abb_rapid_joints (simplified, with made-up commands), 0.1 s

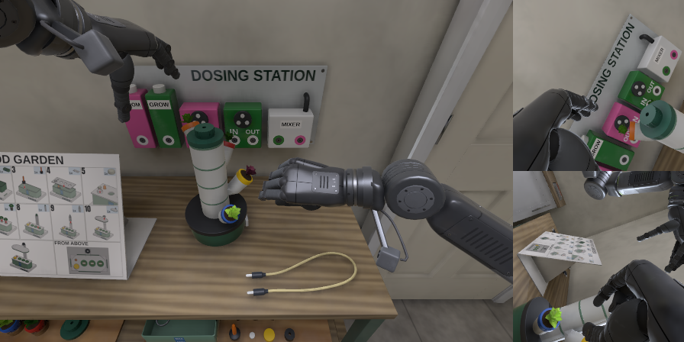R joints 61 50 -49 123 93 -38 -46, 441 -31 236, 52 51 -69, -18 85 50, 12, tips 15 28 125, 15 66 125, 6 44 74, -10 40 66, -21 39 60. L joints 100 44 -49 112 64 -91 23, 508 178 419, 46 12 -88, -80 50 -35, 96, tips 15 12 123, 21 -106 124, 4 -106 125, -13 -107 122, -28 -104 102. Torso joints 249. Base. Head 0 33. Camera 122 0 551, 79 0 -61, 0 -100 0
T_ROB_R: MoveAbsJ [61.0,49.5,-48.8,122.6,92.6,-38.3,-46.4], v10, fine, tool0;
T_ROB_R: g_MoveTo 12.0;
T_ROB_R: Set_thumb [15.4,27.8,124.6];
T_ROB_R: Set_index [15.4,65.9,125.4];
T_ROB_R: Set_middle [6.0,43.7,74.3];
T_ROB_R: Set_ring [-9.8,40.5,66.1];
T_ROB_R: Set_little [-21.5,39.1,59.7];
T_ROB_L: MoveAbsJ [100.5,44.5,-49.2,112.0,63.5,-90.9,23.2], v10, fine, tool0;
T_ROB_L: g_MoveTo 96.0;
T_ROB_L: Set_thumb [15.0,12.0,123.1];
T_ROB_L: Set_index [21.1,-105.6,124.2];
T_ROB_L: Set_middle [4.0,-106.2,125.3];
T_ROB_L: Set_ring [-12.6,-106.9,121.5];
T_ROB_L: Set_little [-28.1,-104.4,102.2];
Set_torso [248.7];
Set_base [0.0,0.0,0.0];
Set_head [0.0,33.1];

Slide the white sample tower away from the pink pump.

T_ROB_R: MoveAbsJ [58.4,46.5,-48.0,119.0,104.7,-44.8,-69.1], v200, fine, tool0;
T_ROB_R: g_MoveTo 12.2;
T_ROB_R: Set_thumb [15.4,27.1,124.7];
T_ROB_R: Set_index [15.1,66.4,125.4];
T_ROB_R: Set_middle [6.4,43.6,74.3];
T_ROB_R: Set_ring [-9.9,40.8,66.1];
T_ROB_R: Set_little [-21.2,39.4,60.0];
T_ROB_L: MoveAbsJ [102.1,36.9,-57.0,111.0,59.2,-92.7,17.9], v400, fine, tool0;
Set_torso [247.5];
Set_base [0.0,0.2,0.0];
Set_head [0.1,32.9];
